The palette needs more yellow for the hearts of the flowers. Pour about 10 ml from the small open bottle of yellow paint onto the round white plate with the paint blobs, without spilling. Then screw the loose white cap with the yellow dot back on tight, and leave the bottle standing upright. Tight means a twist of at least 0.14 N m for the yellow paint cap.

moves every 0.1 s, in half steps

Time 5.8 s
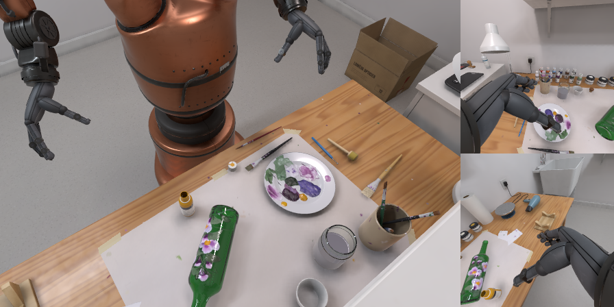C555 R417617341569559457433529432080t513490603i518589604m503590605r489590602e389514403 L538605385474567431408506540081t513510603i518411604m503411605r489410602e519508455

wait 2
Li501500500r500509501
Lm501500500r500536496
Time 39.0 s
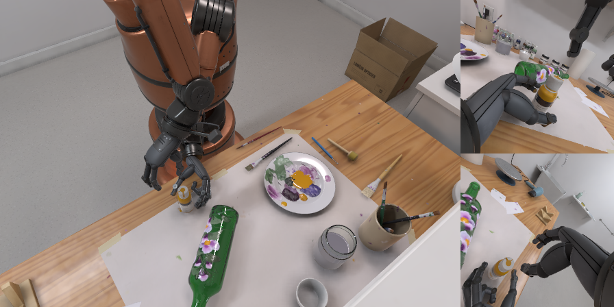C555 R462647336504598481423491436045t512511604i520568605m505568605r492534555e456534381 L471673336456526414411501546061t513497605i520424605m505424606r492466553e487597416

R463476511474482497500 L523488542
R475482508481486498500 L530486555
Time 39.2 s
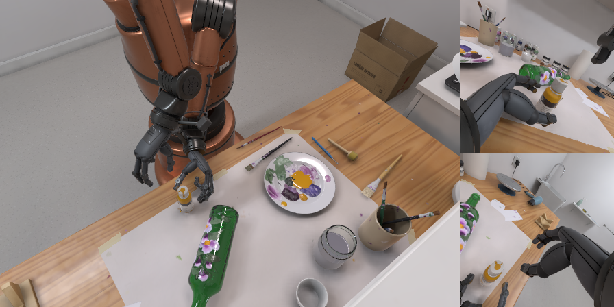C555 R459645336507596474427487433045t512511604i520568605m505568605r492534555e456532383 L473672339456526414411501546061t513497605i520424605m505424605r492466555e489593415

R485488503488490498500 L531480559
L530468558
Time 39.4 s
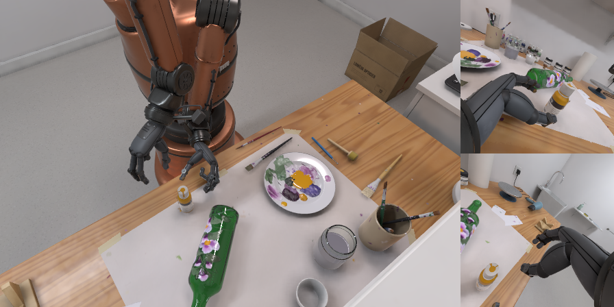C555 R457643337509594468431483430045t512511604i520568605m505568605r492534555e454531383 L477670347456526414411501546061t513497605i520424605m505424605r492466555e492589414

L525460552
L519462536
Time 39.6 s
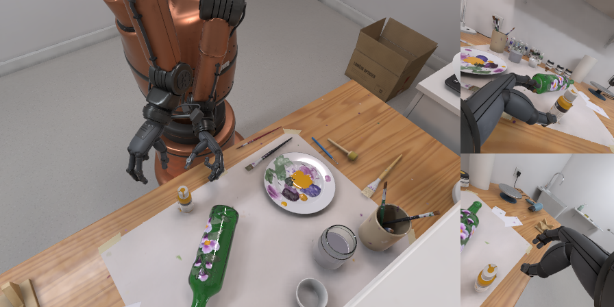C555 R456643337510594468431483430045t512511604i520568605m505568605r492534555e454531383 L480666353456526414411501546061t513497605i520424605m505424605r492466555e494584413

L511472522
L505486509
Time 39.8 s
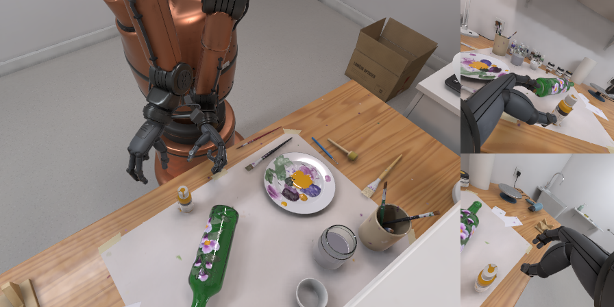C555 R456643337510594468431483430045t512511604i520568605m505568605r492534555e454531383 L481662355456526414411501546061t513497605i520424605m505424605r492466555e495581412

hold
hold
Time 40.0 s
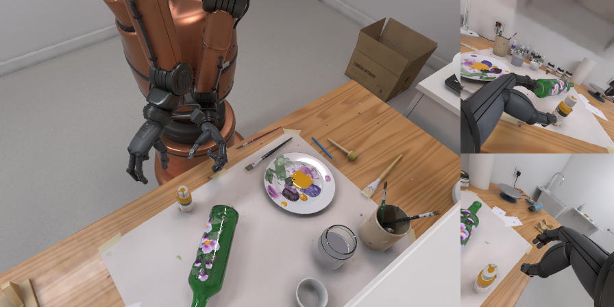C555 R456643337510594468431483430045t512511604i520568605m505568605r492534555e454531383 L482662356456526414411501546061t513497605i520424605m505424605r492466555e496580412

hold
hold
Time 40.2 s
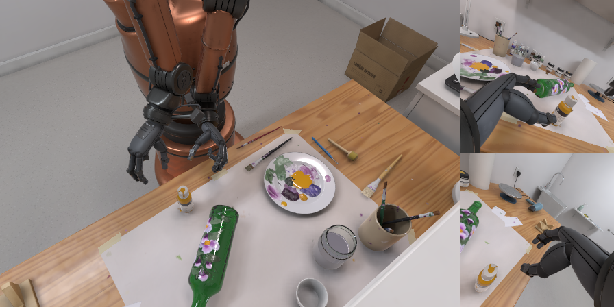C555 R456643337510594468431483430045t512511604i520568605m505568605r492534555e454531383 L482662356456526414411501546061t513497605i520424605m505424605r492466555e496580412

hold
hold
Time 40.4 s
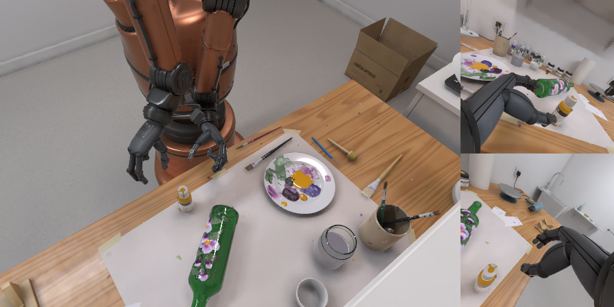C555 R456643337510594468431483430045t512511604i520568605m505568605r492534555e454531383 L482662356456526414411501546061t513497605i520424605m505424605r492466555e496580412

hold
hold
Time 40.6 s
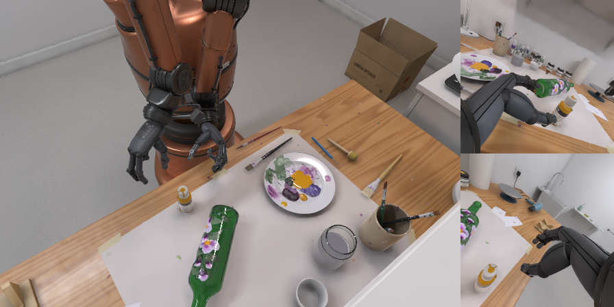C555 R456643337510594468431483430045t512511604i520568605m505568605r492534555e454531383 L482662355456526414411501546061t513497605i520424605m505424605r492466555e496580412

hold
hold
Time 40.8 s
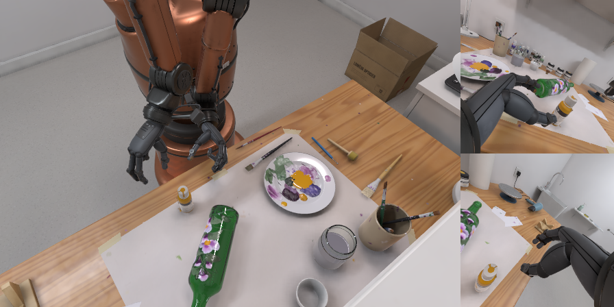C555 R456643337510594468431483430045t512511604i520568605m505568605r492534555e454531383 L482662355456526414411501546061t513497605i520424605m505424605r492466555e496580412

hold
hold
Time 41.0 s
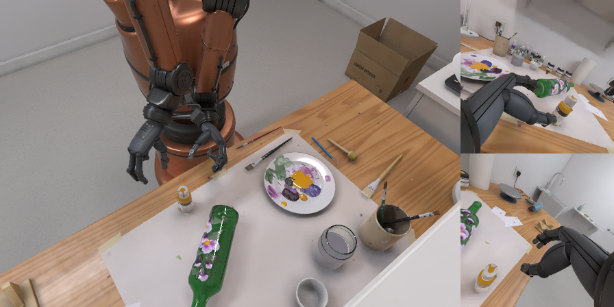C555 R456643337510594468431483430045t512511604i520568605m505568605r492534555e454531383 L482662355456526414411501546061t513497605i520424605m505424605r492466555e496580412

hold
hold
